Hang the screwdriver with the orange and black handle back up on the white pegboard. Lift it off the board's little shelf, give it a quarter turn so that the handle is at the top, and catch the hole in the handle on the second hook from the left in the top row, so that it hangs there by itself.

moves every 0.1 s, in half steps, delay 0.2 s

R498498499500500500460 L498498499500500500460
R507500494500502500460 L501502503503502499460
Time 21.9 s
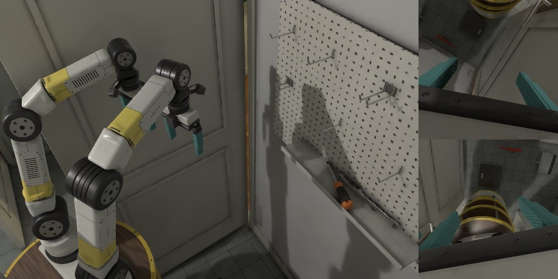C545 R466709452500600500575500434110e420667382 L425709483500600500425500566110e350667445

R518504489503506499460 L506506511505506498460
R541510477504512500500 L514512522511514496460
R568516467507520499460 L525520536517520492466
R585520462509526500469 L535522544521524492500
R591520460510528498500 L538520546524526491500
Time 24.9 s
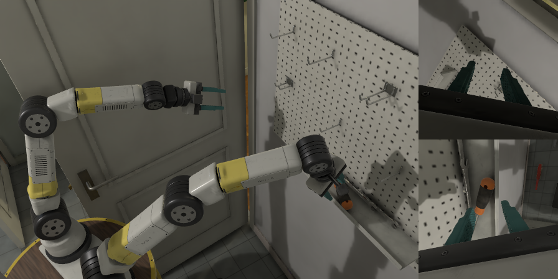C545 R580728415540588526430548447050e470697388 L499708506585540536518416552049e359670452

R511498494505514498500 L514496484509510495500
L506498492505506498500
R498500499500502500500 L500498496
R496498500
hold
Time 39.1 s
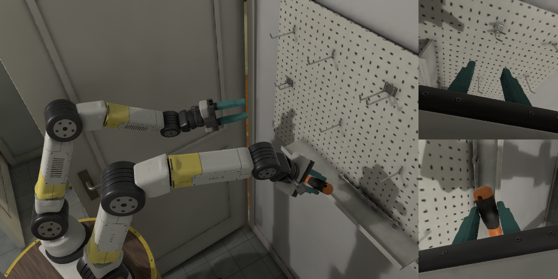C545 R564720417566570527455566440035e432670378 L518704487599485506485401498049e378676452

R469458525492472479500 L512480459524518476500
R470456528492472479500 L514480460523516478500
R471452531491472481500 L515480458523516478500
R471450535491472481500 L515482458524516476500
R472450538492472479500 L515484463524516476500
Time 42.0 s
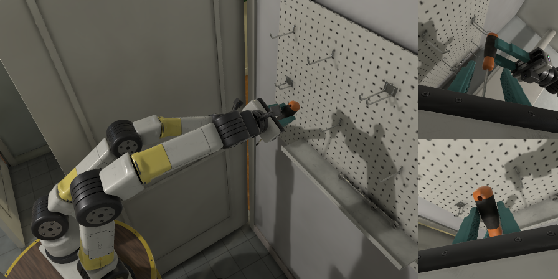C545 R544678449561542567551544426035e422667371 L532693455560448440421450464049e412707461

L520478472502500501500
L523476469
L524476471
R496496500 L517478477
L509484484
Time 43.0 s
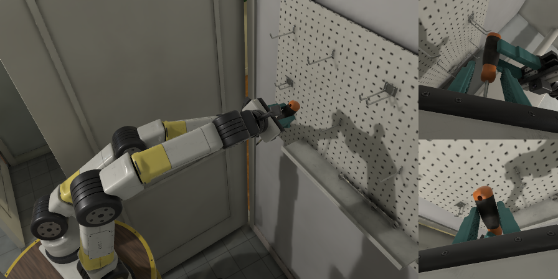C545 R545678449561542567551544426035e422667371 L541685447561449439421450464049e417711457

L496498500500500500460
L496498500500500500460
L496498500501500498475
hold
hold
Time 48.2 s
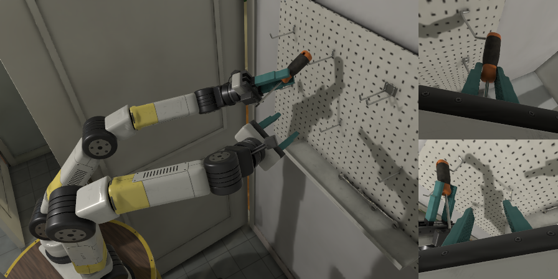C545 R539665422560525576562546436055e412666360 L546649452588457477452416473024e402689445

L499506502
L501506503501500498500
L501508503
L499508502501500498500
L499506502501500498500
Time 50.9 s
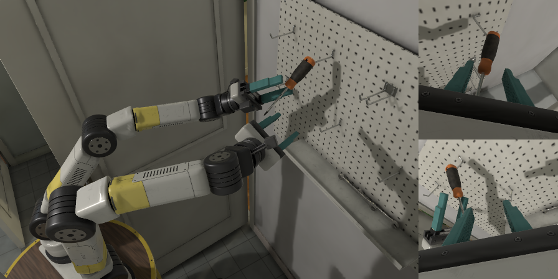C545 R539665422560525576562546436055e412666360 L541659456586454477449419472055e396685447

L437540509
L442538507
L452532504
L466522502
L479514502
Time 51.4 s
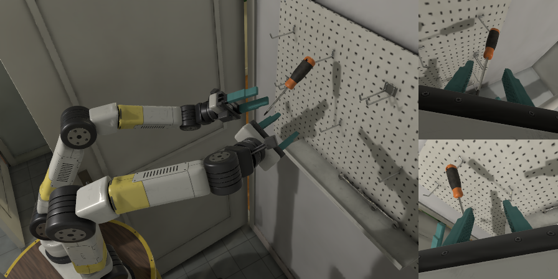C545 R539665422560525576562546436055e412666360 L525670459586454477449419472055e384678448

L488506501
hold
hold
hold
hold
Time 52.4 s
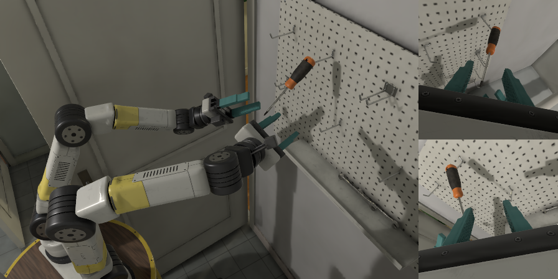C545 R539665422560525576562546436055e412666360 L521673459586454477449419472055e383677448

hold
hold
hold
hold
hold
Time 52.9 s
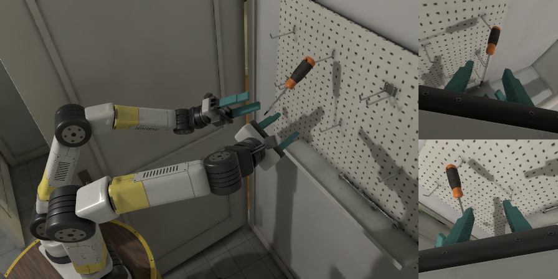C545 R539665422560525576562546436055e412666360 L521673459586454477449419472055e383677448

done
